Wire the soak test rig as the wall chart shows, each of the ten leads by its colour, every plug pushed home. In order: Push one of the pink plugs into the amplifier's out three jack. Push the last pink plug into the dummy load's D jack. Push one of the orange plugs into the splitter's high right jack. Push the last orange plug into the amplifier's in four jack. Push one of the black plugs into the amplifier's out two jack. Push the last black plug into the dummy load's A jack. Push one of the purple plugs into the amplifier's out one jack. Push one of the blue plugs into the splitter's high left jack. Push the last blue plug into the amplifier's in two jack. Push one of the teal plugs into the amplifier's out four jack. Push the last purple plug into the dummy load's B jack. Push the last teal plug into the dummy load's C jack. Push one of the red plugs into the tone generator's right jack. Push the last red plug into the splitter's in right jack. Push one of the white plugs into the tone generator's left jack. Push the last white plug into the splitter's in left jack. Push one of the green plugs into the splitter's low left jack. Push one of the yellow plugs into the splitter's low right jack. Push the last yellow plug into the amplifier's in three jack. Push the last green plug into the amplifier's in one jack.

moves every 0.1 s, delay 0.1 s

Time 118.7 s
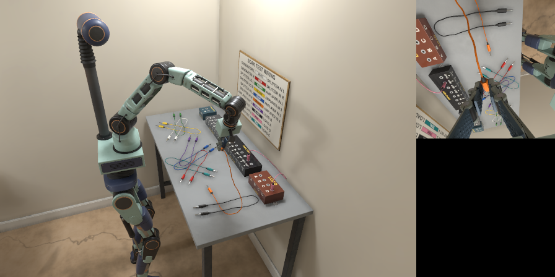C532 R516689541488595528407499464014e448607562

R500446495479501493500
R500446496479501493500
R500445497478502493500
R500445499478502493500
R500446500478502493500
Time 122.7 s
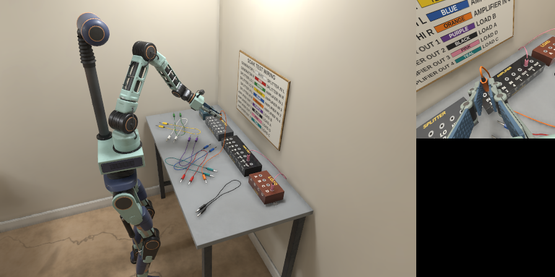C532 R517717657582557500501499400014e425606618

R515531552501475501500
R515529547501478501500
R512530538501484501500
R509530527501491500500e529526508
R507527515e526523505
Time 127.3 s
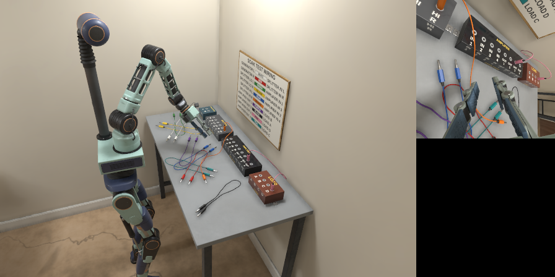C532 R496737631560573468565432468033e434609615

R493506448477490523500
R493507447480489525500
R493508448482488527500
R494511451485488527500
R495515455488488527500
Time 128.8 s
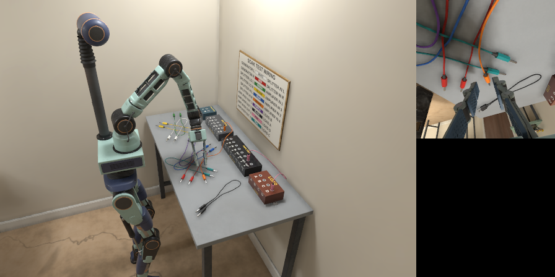C532 R490755588515582444597500525033e456618600

R511521466e516512489
R509526471
R506524482
R502519494500499500500
R499511503
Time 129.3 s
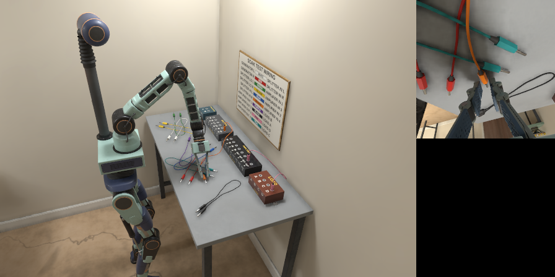C532 R495766574514582444597500525019e463624597

R497504509
R496504514
R496505516502500500481
R497505512
hold
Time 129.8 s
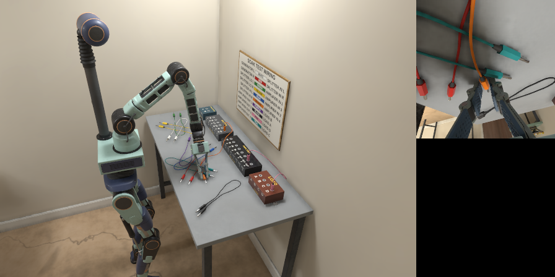C532 R493767577515581443597500525015e464627600

hold
hold
hold
hold
hold
R502490508
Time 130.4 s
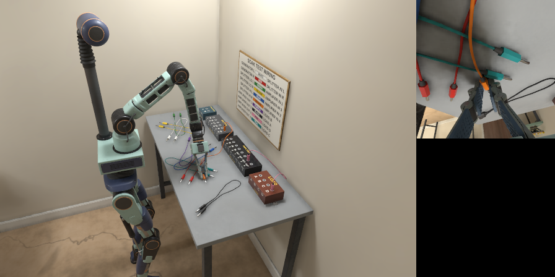C532 R493768577515581443597500525014e464627601

R504474510503501500500
R507456506505504498500
R509448507509507496500
R512443510512510494500
R516442514513511493500
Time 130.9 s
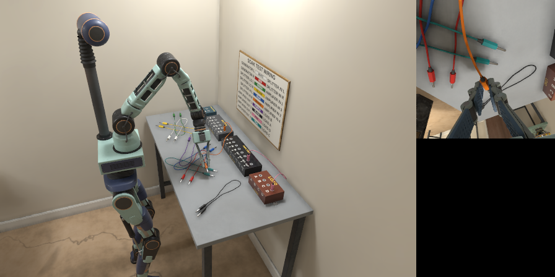C532 R498745582515587454598491516014e449608589

R520443518514512493500
R523445521515512493500
R526447524515512493500
R528449527516512493500
R529450527516512492500
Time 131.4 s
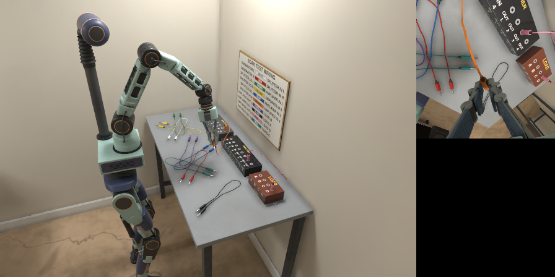C532 R511715594520595475597477489014e433597579

R529451527515512492500
R529451527515512492500
R531452529516512492500
R534458530516512492500
R539464532516512492500
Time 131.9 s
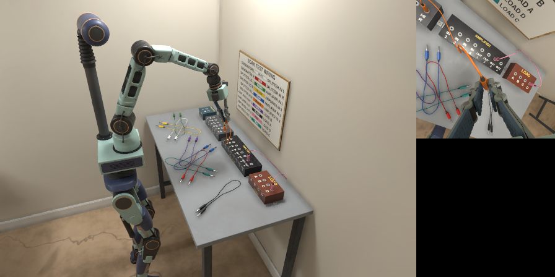C532 R528689610531595497586470459014e429596578

R546476534515512492500
R551487534515512491500
R553501535516512491500e531517505
R551513533516512491500
R544529528516511491500
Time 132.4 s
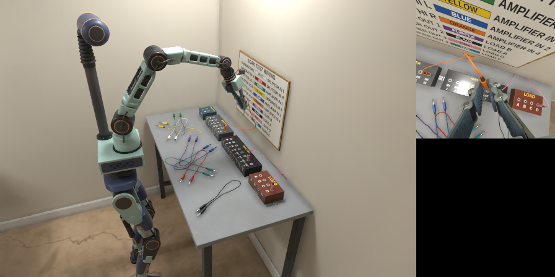C532 R555684627546588514569474433014e445604581

R534542522515511491500
R516553511514511491500
R498560503514511491500
R480558495515511492500
R467552490514511493500
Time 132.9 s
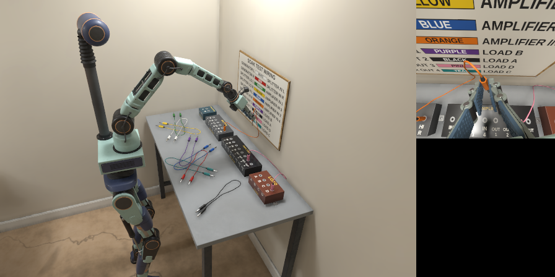C532 R561712633563574525550486414014e450609588

R460546487514511493500
R460543486513510494500
R472541488509507496500
R485540493505505498500
R494535498
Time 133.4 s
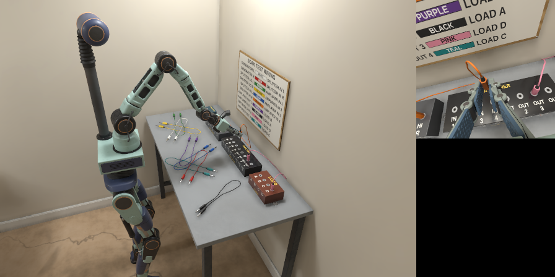C532 R544735627574561528535500406014e452614600

R498526500
R500513500
hold
hold
hold
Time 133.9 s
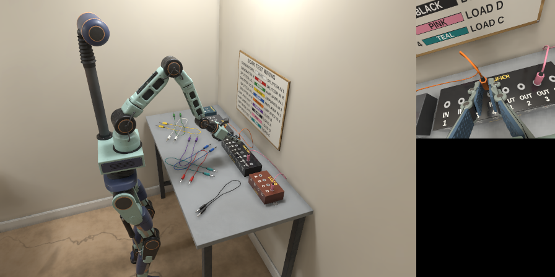C532 R544742627574561527534500406014e456619602

R500503500
R500506500
R500508500
R499510500
R499512500
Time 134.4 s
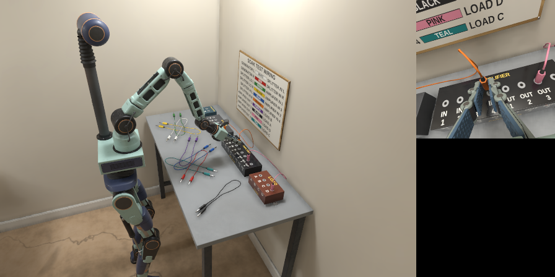C532 R544746627574561527534500406014e458621603

R499514500
R499516501
R498518501500500500500
R498521501
R497520500
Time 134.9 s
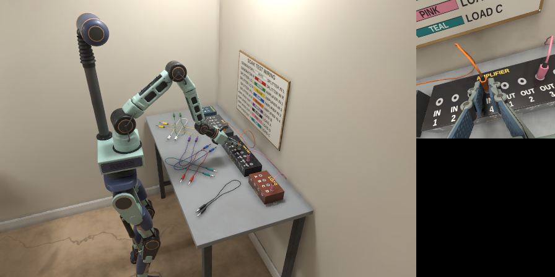C532 R544751627577558527533500406014e462627606

R497520500
R497515500
hold
hold
R498508501
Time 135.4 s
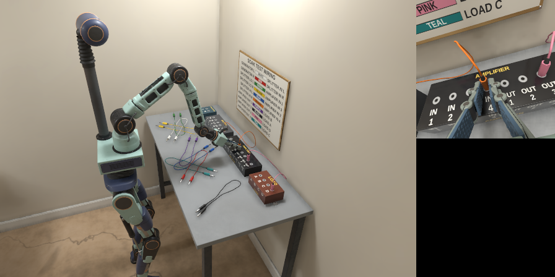C532 R544753627576558528534500406014e463629606

R499502501499500504516
R499501501
hold
hold
R499498499
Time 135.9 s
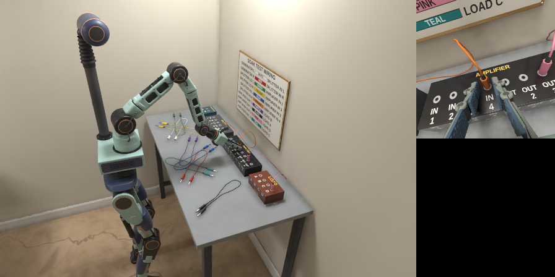C532 R544753627574561527534500406030e462628605

R490488496
R480478491499499501500
R473471486496498504500
R470469480493496509503
R469471470490494514500
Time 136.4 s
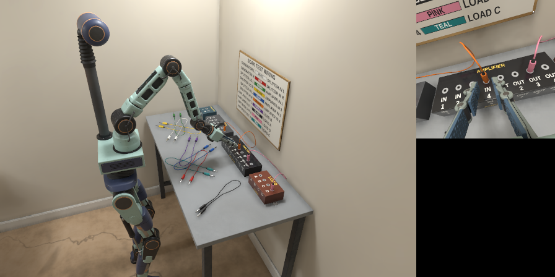C532 R535743622571565526536498407030e455618602

R469475459487494516500
R476485457488494515500
R484495462490495513500
R490499463490496512500
R489500460490496512500
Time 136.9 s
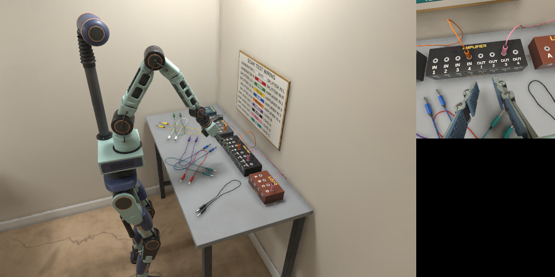C532 R521734603549585517547491412033e440601580

R488502454489495514500e502503454
R487504449488493516500e504506463
R486506445487492518500
R485507441485493519500
R485507439484493520500
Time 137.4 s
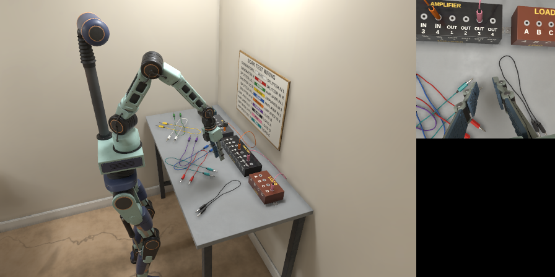C532 R513736572517598498561488422033e442604557

R486507439485493520500
R486507439485493520500
R485508438484493520500
R485511440484492519500
R486515443484492519500e528528495
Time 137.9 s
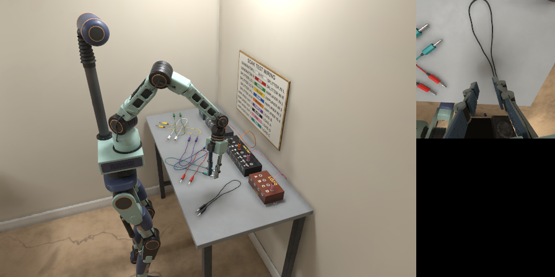C532 R504740539483594471575494434033e453613552

R488522451485493517500e531532496
R492527464488495514500
R496529481492496508500
R499527493495498503500
R500515499
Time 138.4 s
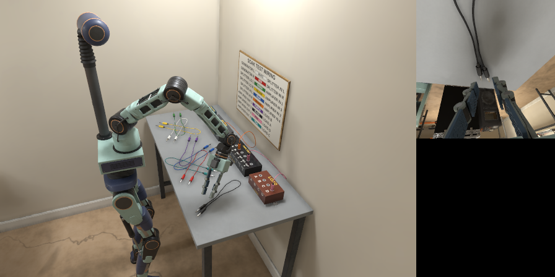C532 R500754523466582454581501441033e467629551

hold
hold
R500500501500499500500
hold
R499501497500500500486
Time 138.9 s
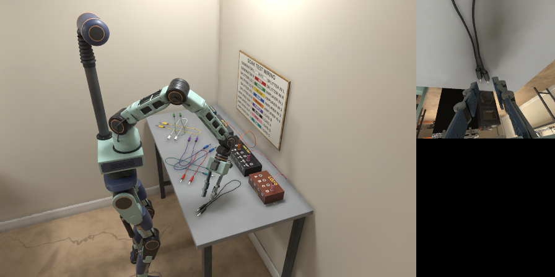C532 R500755523466582453582500442033e467629551

R492504487
R484507476
R478511468
R477515466500499500500
R481519472
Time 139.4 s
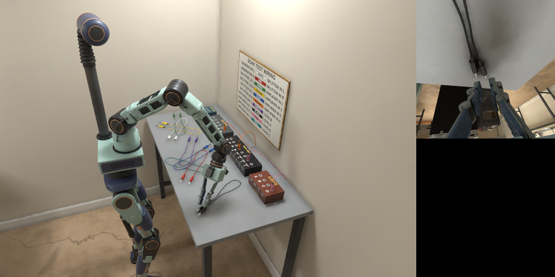C532 R491760510467582453582500442019e465629546

R487521481
R493520489
R499515497
R504508506e503507499
R508504512
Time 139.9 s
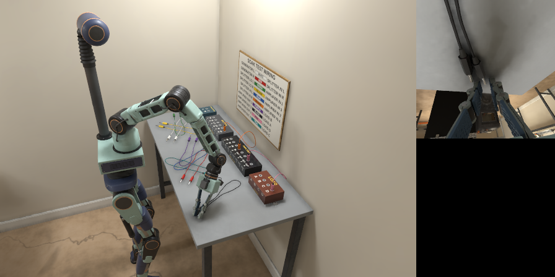C532 R488768505466581452582500442019e467635543

R510504515
R512504517
R512504518
R512504518
R511504517
